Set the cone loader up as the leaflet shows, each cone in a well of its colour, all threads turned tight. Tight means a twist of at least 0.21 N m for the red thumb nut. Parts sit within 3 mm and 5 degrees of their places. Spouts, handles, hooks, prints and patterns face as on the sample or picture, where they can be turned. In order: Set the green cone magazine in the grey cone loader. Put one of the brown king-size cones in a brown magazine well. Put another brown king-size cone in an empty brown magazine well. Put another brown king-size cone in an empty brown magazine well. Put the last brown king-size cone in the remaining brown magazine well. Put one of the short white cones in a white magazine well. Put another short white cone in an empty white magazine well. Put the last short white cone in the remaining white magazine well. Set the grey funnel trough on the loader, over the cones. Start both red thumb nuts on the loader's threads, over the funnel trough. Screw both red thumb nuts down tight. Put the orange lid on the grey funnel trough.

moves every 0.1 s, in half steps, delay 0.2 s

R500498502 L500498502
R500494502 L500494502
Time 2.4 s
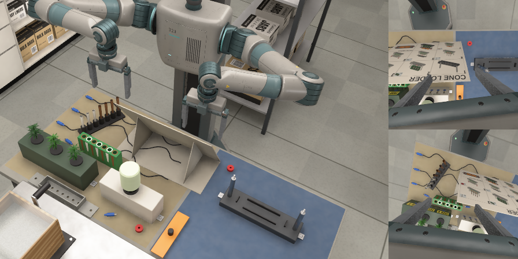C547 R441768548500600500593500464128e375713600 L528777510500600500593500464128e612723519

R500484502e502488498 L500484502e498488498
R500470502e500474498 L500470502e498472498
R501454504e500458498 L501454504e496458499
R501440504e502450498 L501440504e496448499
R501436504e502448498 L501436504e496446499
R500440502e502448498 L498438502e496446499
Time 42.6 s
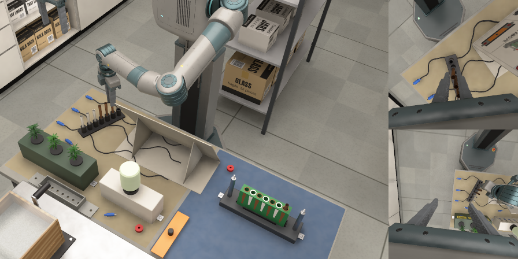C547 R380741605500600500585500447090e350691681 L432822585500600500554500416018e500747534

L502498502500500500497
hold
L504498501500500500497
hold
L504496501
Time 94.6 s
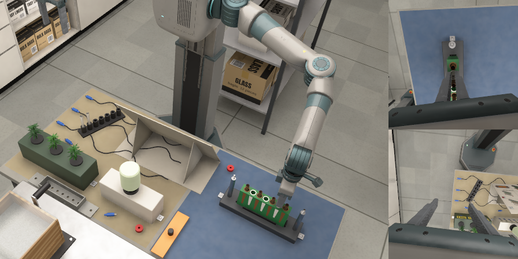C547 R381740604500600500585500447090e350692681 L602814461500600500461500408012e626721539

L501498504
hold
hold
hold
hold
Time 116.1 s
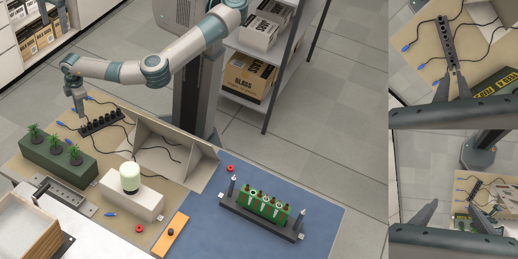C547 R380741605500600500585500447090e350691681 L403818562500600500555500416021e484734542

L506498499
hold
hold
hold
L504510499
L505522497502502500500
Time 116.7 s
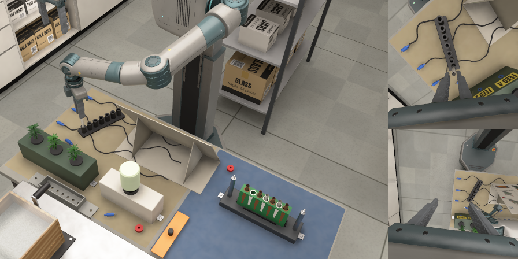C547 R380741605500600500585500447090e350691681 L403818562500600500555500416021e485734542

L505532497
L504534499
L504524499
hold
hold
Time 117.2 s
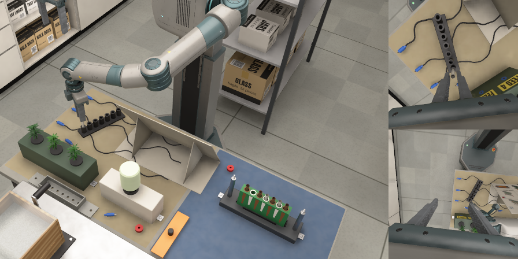C547 R380741604500600500585500447090e350691681 L403824561500600501554501416021e485738543

L504500501500500500497
L502498502
L502498502500500500497
hold
L502498502498500500497
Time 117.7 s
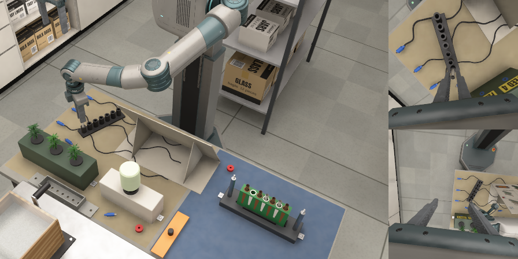C547 R380741605500600500585500447090e350691681 L403825561500600501554500416014e485738543

hold
L504498501500500500497
hold
L504496499
L502484500
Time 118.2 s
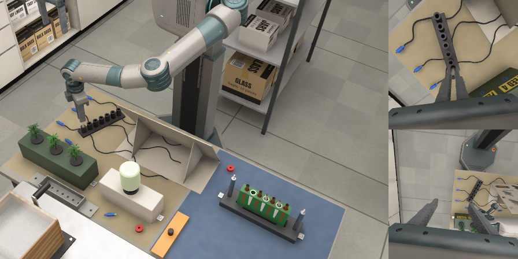C547 R380741605500600500585500447090e350691681 L403825561500600500554500416012e485738543

L502470500
L502450502
L505434497e500460490
L517426482500506500500e512452479
L533424462500510500500
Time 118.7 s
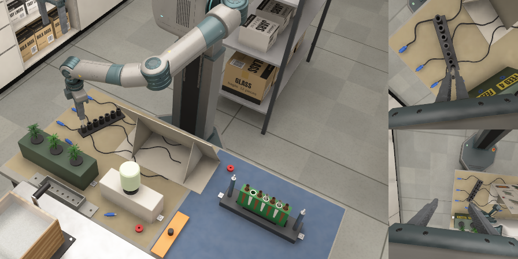C547 R380741605500600500585500447090e350691681 L403818561500600500554500416012e485735542

L551430440500516500500
L568436424500518500500
L587446418500520500500
L601454417500520500500e596470434
L611460419500522500500e605472436
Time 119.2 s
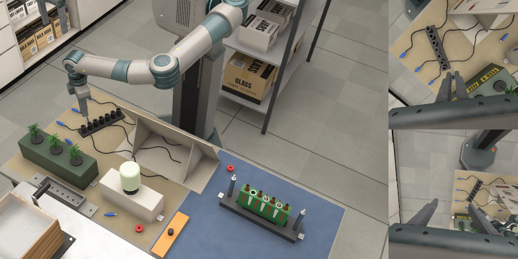C547 R380741604500600500585500447090e350691681 L413805549500600500545500411012e496726531

L619466423500522500500e610476442
L621470425502522500500e619480446
L623472426502520500500e617478452
L626474428502520500500
L626474430500520498500
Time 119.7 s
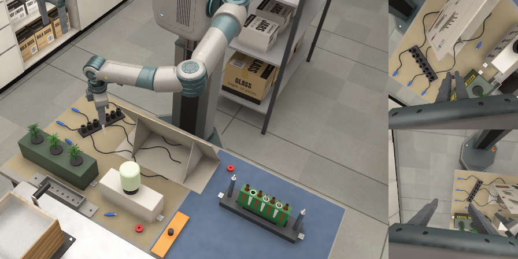C547 R380741605500600500585500447090e350691682 L436798533499600500531501405012e520720519

L626476430500522498500
L626478432500522498500
L626478432500522500500
L626478432500520500500e625484491
L628478431500520500500e624484498
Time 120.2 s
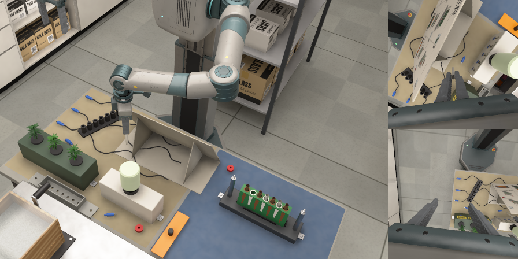C547 R380740605500600500585500447090e350692682 L462793518500600500516500401012e547717513

L629478433500520500500e619484503
L629480435500520498500e617490510
L630480437500520498500e614492514
L630480437500522500500e609490520
L630480439500522500500
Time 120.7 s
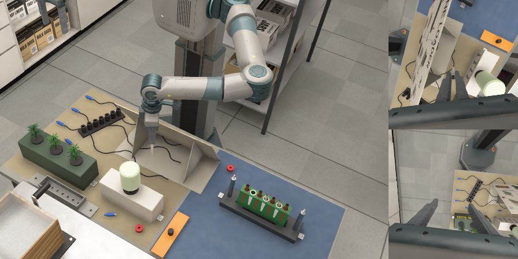C547 R381741604500600500585500447090e350691682 L488789504499600500501500400012e573714514

L631482441500522500500
L631482443500520500500
L633482445500520498500
L633482445500520498500
L634482447500520500500e582494538
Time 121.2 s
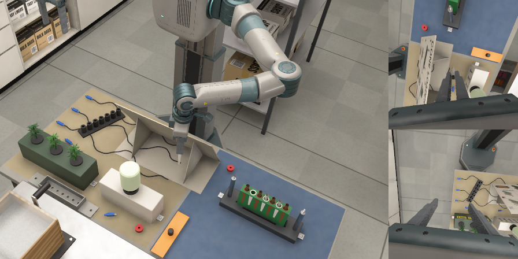C547 R381740604500600500585500447090e350692681 L514786492499600501486501401012e595713520

L634484449500520500500e580494540
L635486453500522500500e577492543
L636486456500522500500
L636492458500522500500
L639498460500522498500
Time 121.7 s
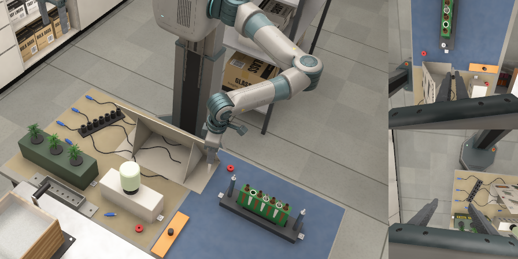C547 R381740604500600500585500447090e350692681 L542783481499600501471501404012e613712529

L640508464498522498500
L636520469498522498500
L624536479498520500500
L606548487498518500500
L575548498
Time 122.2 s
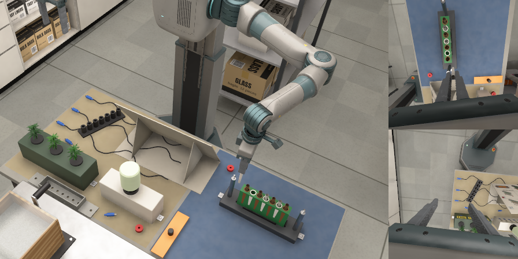C547 R381740604500600500585500447090e350692681 L569786474499600501457501410012e626715538

L548540504500508498500
L524524505
hold
hold
hold
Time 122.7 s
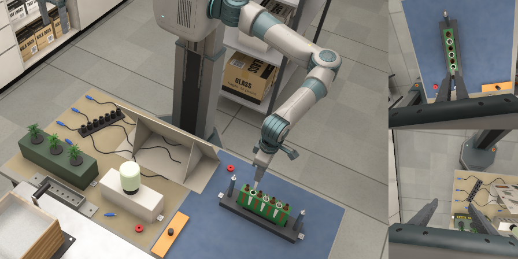C547 R381740604500600500585500447090e350692681 L580793473499600501452501412012e630716541

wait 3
L497498505
hold
hold
L499496504
hold
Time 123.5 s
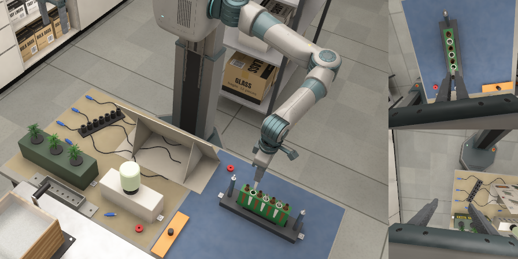C547 R381740604500600500585500447090e350692681 L579794473500600501452501412012e630716541

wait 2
L498510502498502500500
L498524500496502501500
L500552500
L500576502e490510490
L500588502
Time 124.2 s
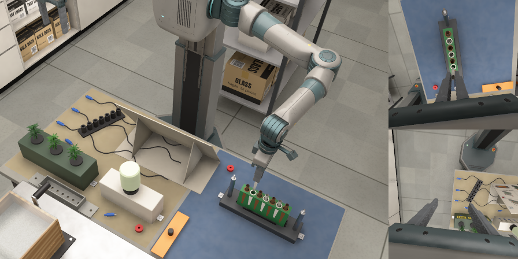C547 R381740604500600500585500447090e350692681 L579796473499600500451500413012e630717542

L498586502
L498568502
L501548504
L501526504
hold
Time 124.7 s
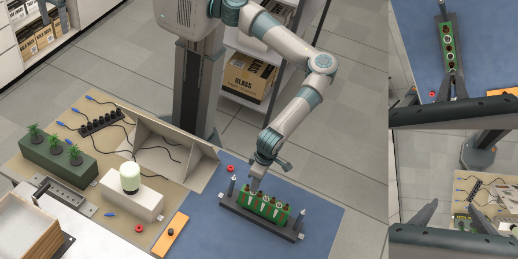C547 R381740604500600500585500447090e350691681 L579812473499600500451499413012e628720540

hold
hold
hold
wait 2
L500498502500500500509
hold
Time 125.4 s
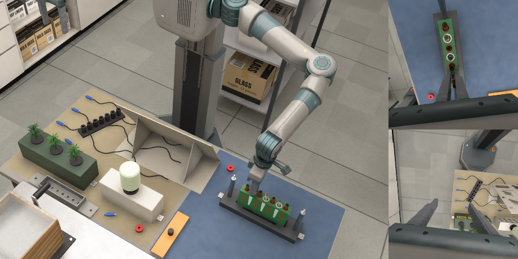C547 R381740604500600500585500447090e350691681 L579815473499600500451499413012e627721540

hold
hold
L498492502
L498482502
L500466502
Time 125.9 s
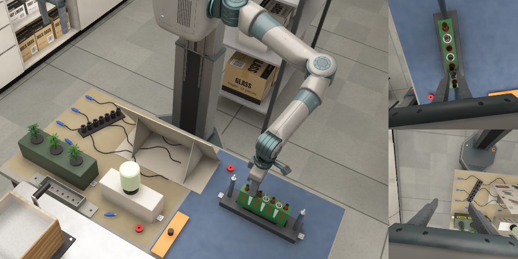C547 R381740604500600500585500447090e350691681 L579815473499600500451499413021e627721540

L500444502
L500436502
L500440502
L501458504
L500474502
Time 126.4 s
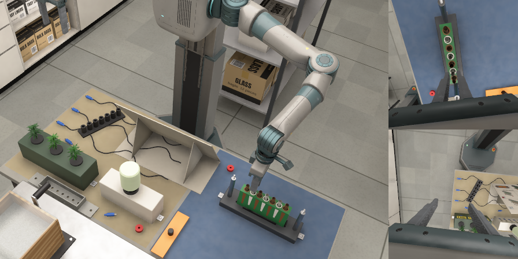C547 R381740604500600500585500447090e350691681 L579806473499600499451499413021e629719541

hold
L498494502
hold
hold
B501501503
B505506511
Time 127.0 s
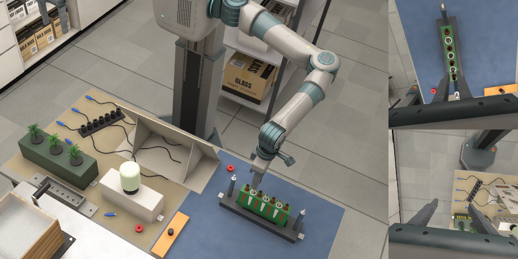C547 R381740604500600500585500447090e350691681 L579803473499600500451499413021e629718541

B510512524
B516519537
B521525548
B525531557
B527535565
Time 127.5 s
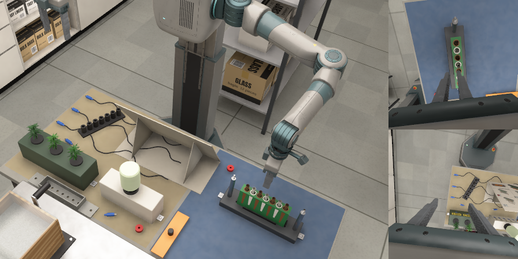C547 R388741586500600500589500455090e353691653 L598802473500600499459499409021e645718544

B529538571
B530539574
B530539574
B528538572
B527536567
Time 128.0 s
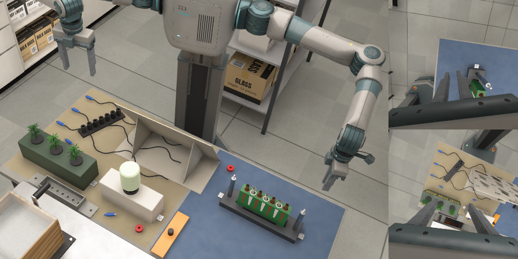C547 R425740532500600500598500479090e373691587 L657803477499600499484499401021e684718561

B525532560
B521526551
B516520541
B512514528
B506508515
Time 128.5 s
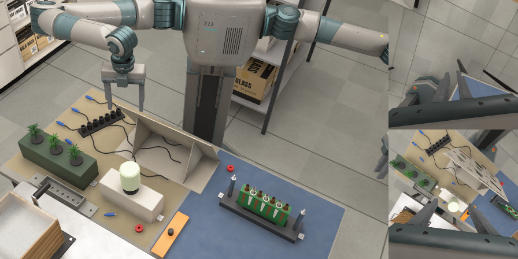C547 R468740494499600501600501502090e401691540 L706803494499600499507499400021e711718581

hold
hold
hold
hold
hold
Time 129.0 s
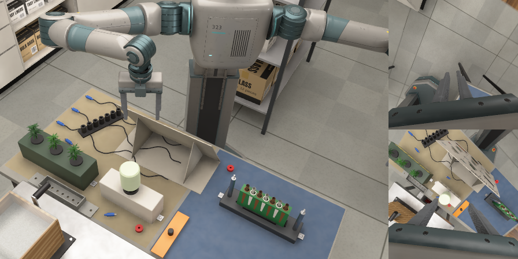C547 R475740490500600500600500506090e405691535 L712802499500600499511499401021e714718584

hold
hold
hold
hold
hold
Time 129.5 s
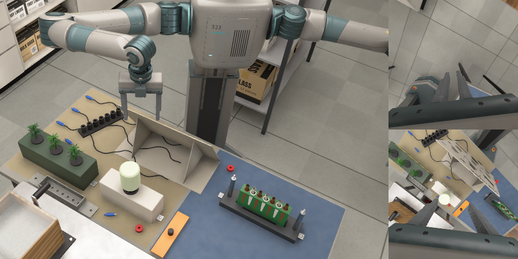C547 R476740489500600500600500506090e405691534 L713803499499600499511499401021e714718583

L499498502
hold
hold
E498500
E482500
E454500
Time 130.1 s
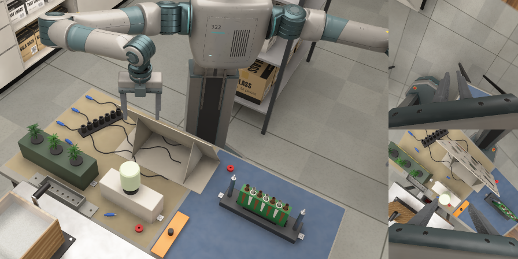C547 R475740490500600500600500506090e405691534 L713803499500600499511499401021e714718583

E427500
E416500
E427500
E454500
hold
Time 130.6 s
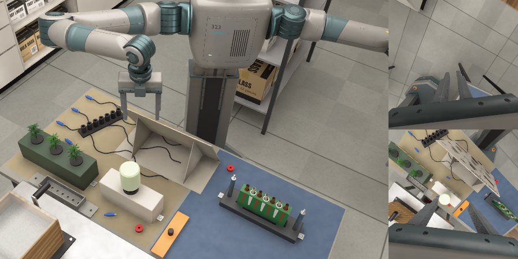C547 R475740490500600500600500506090e405691534 L713803499500600499511499401021e714718583

hold
hold
hold
hold
hold
R492504502500504500500 L492496502500496500500
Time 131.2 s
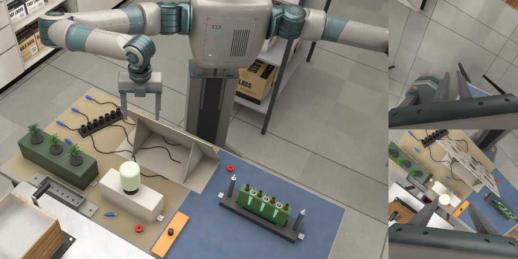C547 R475740490500600500600500506090e405691534 L713803499500600499511499401021e714718583

R482512500500510500500 L486496504500490500500
R466526498500520500500 L472496506500480500500
R452538496500532500475 L460498508500470500525
R440548494500540500500 L448498508500462500500
R432554492500546500500 L442498508500458500500
R428558490500548500500 L438498510500454500500
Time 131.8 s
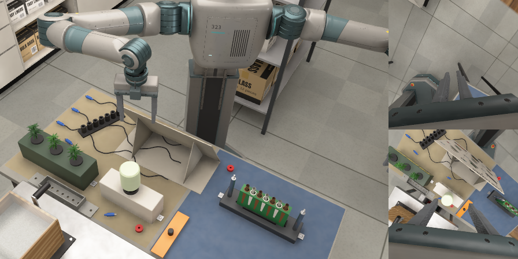C547 R470745489500600501600500494070e402695538 L709803500500600499523499403041e714718584

R428560488500548500500 L438498510500454500500
R428560488500548500500 L438498510500452500500
R430560488500548500500 L438500510500452502500
R432560488500550500500e480522532 L436500512500452502500
R434560486500550500500 L436502512500452502500
